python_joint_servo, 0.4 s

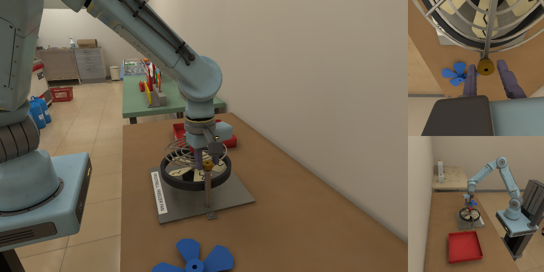R joints 52 34 41 111 -44 53 -112, 492 -170 143, 1 0 -100, 97 23 1, 35. Torso joints 522. Base. Camera 356 -621 429, 28 87 -41, 95 -31 -2
arm.servo_j([0.901, 0.585, 0.713, 1.945, -0.769, 0.931, -1.947])
arm.gripper.move(0.035)
torso.move(0.522)
base.move(0.000, 0.000, 0.000)

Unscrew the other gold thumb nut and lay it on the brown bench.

arm.servo_j([0.727, 0.527, 0.504, 1.953, -0.587, 0.869, -1.175])
